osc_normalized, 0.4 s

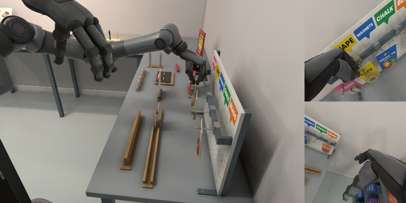R 540 22 486, 0 0 -100, 100 0 0, 96, tips 17 -13 122, 29 106 123, 6 107 125, -18 107 121. L 674 526 246, 14 -3 -99, -97 -20 -13, 0, tips 17 -39 123, 24 -53 125, 6 -54 124, -14 -42 56. Base. Camera 809 -277 638, -32 78 -53, 92 39 1

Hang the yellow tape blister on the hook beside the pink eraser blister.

[0.000, 0.000, 0.000, 0.000, 0.000, 0.000, -1.00, 0.000, 0.000, 0.000, 0.000, 0.000, 0.000, 0.000, 0.000, 0.000, 0.000, 0.000, 0.000, 0.001, 0.001, -0.002, 0.000, 0.000, 0.000, 0.90, -0.006, 0.036, 0.008, 0.001, -0.040, 0.007, 0.000, -0.032, 0.007, 0.000, 0.000, 0.000, 0.000, 0.000, 0.000]
